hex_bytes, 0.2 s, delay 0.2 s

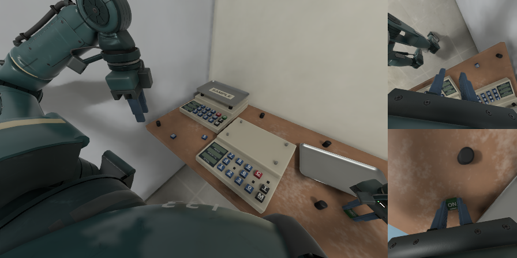R 509 479 110, 0 100 1, -20 -1 98, 22. L -142 215 285, 0 100 -2, -7 2 100, 32. Base. Camera 495, 0 70 72, 100 0 0

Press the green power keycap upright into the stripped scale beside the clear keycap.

8D78707487FD815A4BE94800800800800800800B64800800800
